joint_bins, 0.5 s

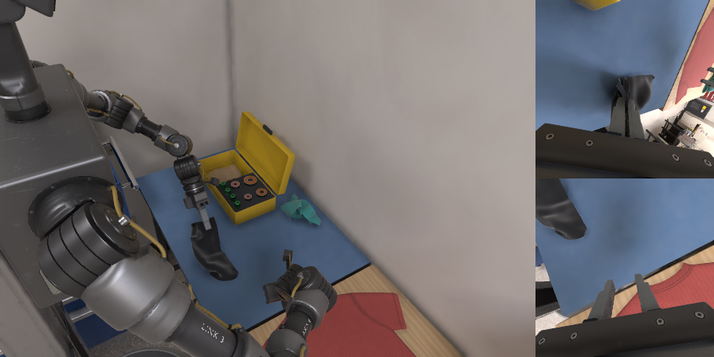R joints 30 33 -50 88 -61 -26 36, 469 -163 100, 12 45 -88, 96 -27 0, 33. L joints 37 45 -75 90 -43 -1 115, 405 190 87, 0 -62 -78, -1 -78 62, 2. Torso joints 930. Base. Camera 88 -672 1072, 41 64 -65, 85 -52 3

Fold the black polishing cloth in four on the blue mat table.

128 128 128 128 128 128 128 77 118 122 126 82 140 170 96 12 128 128 128 128
